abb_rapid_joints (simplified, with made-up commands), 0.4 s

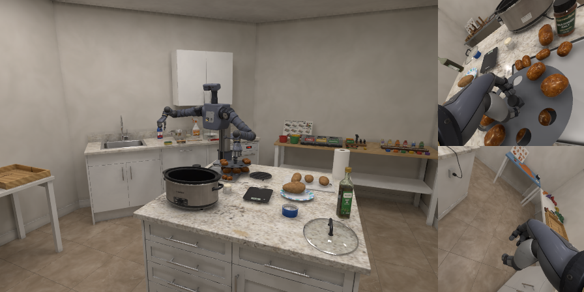R joints 64 69 -53 117 69 -72 30, 520 -291 288, 0 -1 -100, 97 26 0, 22, tips 15 21 124, 15 73 126, 7 43 74, -10 40 66, -21 39 59. L joints -17 50 31 101 34 -74 34, 408 617 127, 0 -1 -100, -72 -70 1, 30, tips 15 -24 125, 24 -69 125, 6 -69 125, -9 -41 60, -22 -41 54. Torso joints 865. Base. Camera 1972 1982 715, -69 -69 -22, -71 71 0
T_ROB_R: MoveAbsJ [63.7,68.9,-53.5,116.7,68.6,-72.4,29.8], v10, fine, tool0;
T_ROB_R: g_MoveTo 21.7;
T_ROB_R: Set_thumb [15.1,21.4,124.1];
T_ROB_R: Set_index [15.0,72.9,125.8];
T_ROB_R: Set_middle [6.6,43.2,74.3];
T_ROB_R: Set_ring [-10.0,39.9,65.8];
T_ROB_R: Set_little [-21.1,39.3,59.2];
T_ROB_L: MoveAbsJ [-16.7,50.3,31.2,101.2,33.8,-73.8,34.1], v10, fine, tool0;
T_ROB_L: g_MoveTo 29.8;
T_ROB_L: Set_thumb [14.9,-24.3,124.5];
T_ROB_L: Set_index [23.5,-69.2,124.8];
T_ROB_L: Set_middle [6.3,-69.0,124.6];
T_ROB_L: Set_ring [-9.4,-40.9,60.2];
T_ROB_L: Set_little [-21.7,-40.5,53.8];
Set_torso [865.3];
Set_base [0.0,0.0,0.0];

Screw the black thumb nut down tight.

T_ROB_R: MoveAbsJ [63.5,68.9,-53.5,116.8,68.5,-72.3,29.9], v10, fine, tool0;
T_ROB_R: g_MoveTo 21.9;
T_ROB_R: Set_thumb [15.1,21.5,124.1];
T_ROB_R: Set_index [14.9,72.7,125.8];
T_ROB_R: Set_middle [6.6,43.3,74.5];
T_ROB_R: Set_ring [-10.0,39.8,65.7];
T_ROB_R: Set_little [-21.6,39.2,58.7];
T_ROB_L: MoveAbsJ [2.5,46.4,16.1,97.3,8.7,-101.8,74.2], v200, fine, tool0;
T_ROB_L: g_MoveTo 14.4;
T_ROB_L: Set_thumb [14.8,-35.8,124.5];
T_ROB_L: Set_index [23.6,-59.6,125.8];
T_ROB_L: Set_middle [6.3,-58.1,125.3];
T_ROB_L: Set_ring [-10.4,-39.8,66.0];
T_ROB_L: Set_little [-21.5,-38.8,59.7];
Set_torso [866.4];
Set_base [0.0,0.1,0.0];
